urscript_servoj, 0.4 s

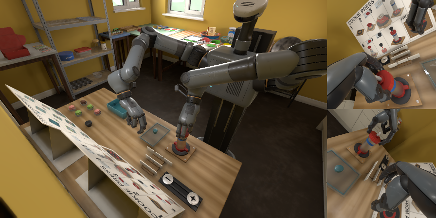R joints 97 79 -97 101 137 -51 -74, 584 -203 136, 22 0 -98, -5 100 -1, 60, tips 17 9 124, 27 85 125, 6 85 124, -13 40 67. L joints 121 39 -103 109 -97 76 -64, 456 -24 132, -1 0 -100, -93 -36 1, 50, tips 17 -12 124, 26 -79 125, 6 -79 124, -13 -42 57. Torso joints 572. Base. Camera 893 229 647, -60 -51 -62, -66 75 2
servoj([1.6953, 1.3757, -1.6973, 1.7590, 2.3974, -0.8823, -1.2833]) # right
rq_move(97) # right
set_thumb([0.017, 0.009, 0.124]) # right
set_index([0.027, 0.085, 0.125]) # right
set_middle([0.006, 0.085, 0.124]) # right
set_ring([-0.013, 0.040, 0.067]) # right
servoj([2.1097, 0.6790, -1.8007, 1.9074, -1.7006, 1.3200, -1.1254]) # left
rq_move(121) # left
set_thumb([0.017, -0.012, 0.124]) # left
set_index([0.026, -0.079, 0.125]) # left
set_middle([0.006, -0.079, 0.124]) # left
set_ring([-0.013, -0.042, 0.057]) # left
set_torso([0.572])
set_base([0.000, 0.000, 0.0000])

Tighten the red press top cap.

servoj([1.6940, 1.3747, -1.6980, 1.7588, 2.3962, -0.8801, -1.2839]) # right
rq_move(96) # right
set_middle([0.006, 0.086, 0.124]) # right
servoj([2.0245, 0.9789, -1.8258, 2.0622, -1.8125, 0.7928, -1.9505]) # left
rq_move(161) # left
set_thumb([0.018, -0.032, 0.121]) # left
set_index([0.026, -0.069, 0.124]) # left
set_middle([0.006, -0.068, 0.122]) # left
set_ring([-0.013, -0.041, 0.058]) # left
set_torso([0.573])
set_base([0.000, 0.000, -0.0001])
